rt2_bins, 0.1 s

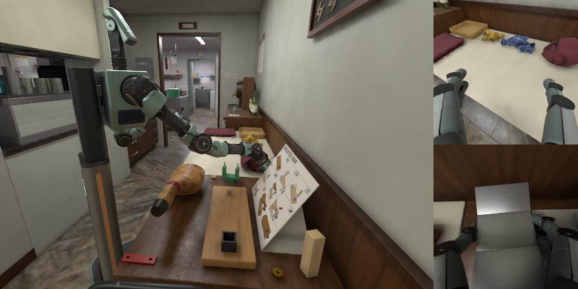R 706 -466 29, 50 -41 -76, -64 -77 0, 79, tips 0 -51 145, 12 49 147, -12 41 146. L 547 221 250, 84 -18 -51, -25 -96 -7, 126, tips 0 75 145, 12 -74 147, -12 -74 147. Base. Camera -178 -1073 556, 57 77 -30, 80 -59 1

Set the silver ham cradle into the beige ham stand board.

0 128 131 136 128 128 128 125 128 128 128 128 128 128 128 128 128 128 128 128 128 128 128 0 128 128 128 128 128 128 128 128 128 128 128 128
